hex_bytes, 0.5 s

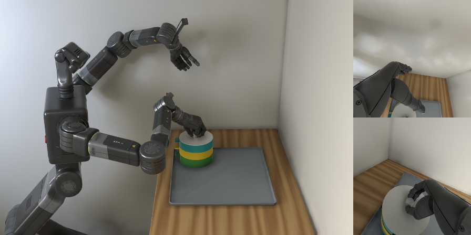R 57 913 1732, 14 95 29, 99 -13 -6, 20, tips 15 29 125, 24 65 125, 6 63 125, -10 43 56, -22 42 51. L 55 641 1886, 69 73 -5, 30 -34 -89, 96, tips 15 12 123, 21 -106 124, 4 -106 125, -13 -107 122, -28 -104 102. Base. Camera 1055, -1 43 90, 100 3 0

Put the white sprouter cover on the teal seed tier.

8658276BB800800800B5B8017C58018038118038018338018037F0811800800800800800800800800800000800800800800800800800800800800800800800800800800800800
